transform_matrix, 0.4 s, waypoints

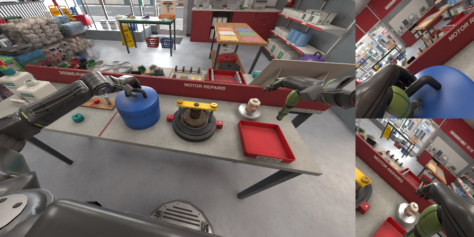R 481 -256 257, 30 7 -95, 93 21 30, 96, tips 15 -12 123, 21 106 124, 4 106 125, -13 107 122, -28 104 102. L 566 324 159, 34 -3 -94, -94 10 -34, 23, tips 15 -30 121, 23 -72 127, 5 -66 125, -13 -69 122, -28 -71 110. Base. Camera 99 15 527, 66 13 -74, 19 -98 0
right matrix: -0.219 0.930 0.296 0.481 0.976 0.207 0.071 -0.256 0.004 0.305 -0.952 0.257; gripper: 0.096; thumb: 0.015 -0.012 0.123; index: 0.021 0.106 0.124; middle: 0.004 0.106 0.125; ring: -0.013 0.107 0.122; little: -0.028 0.104 0.102
left matrix: -0.103 -0.935 0.339 0.566 -0.995 0.098 -0.033 0.324 -0.002 -0.341 -0.940 0.159; gripper: 0.023; thumb: 0.015 -0.030 0.121; index: 0.023 -0.072 0.127; middle: 0.005 -0.066 0.125; ring: -0.013 -0.069 0.122; little: -0.028 -0.071 0.110
base: 0.000 0.000 0.000

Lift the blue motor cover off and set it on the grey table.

right matrix: -0.219 0.929 0.297 0.482 0.976 0.208 0.071 -0.256 0.004 0.305 -0.952 0.257
left matrix: -0.103 -0.937 0.333 0.565 -0.995 0.098 -0.033 0.324 -0.002 -0.335 -0.942 0.155; gripper: 0.048; thumb: 0.015 -0.010 0.125; index: 0.022 -0.074 0.126; middle: 0.004 -0.072 0.126; ring: -0.013 -0.073 0.122; little: -0.027 -0.075 0.110
